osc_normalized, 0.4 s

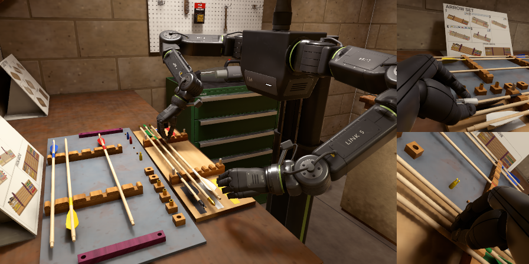R 480 -33 60, 0 0 -100, 100 1 0, 0, tips 13 37 104, 20 45 105, 5 42 105, -8 35 51, -18 34 46. L 475 355 89, 17 -79 -59, -96 0 -28, 0, tips 12 -30 104, 13 -48 106, 5 -37 58, -8 -34 52, -18 -33 46. Base. Camera 782 861 445, -40 -84 -36, -91 42 1

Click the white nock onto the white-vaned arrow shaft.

[0.000, 0.000, 0.000, 0.000, 0.000, 0.000, 1.00, 0.000, 0.000, 0.000, 0.000, 0.000, 0.000, 0.000, 0.000, 0.000, 0.000, 0.000, 0.000, 0.000, 0.000, 0.000, 0.000, 0.076, -0.197, -0.122, 0.016, 0.016, 1.00, 0.009, 0.001, 0.004, 0.000, 0.000, 0.000, 0.000, 0.000, 0.000, 0.000, -0.006, -0.006, 0.000, 0.000, 0.000, 0.000, 0.000, 0.000]
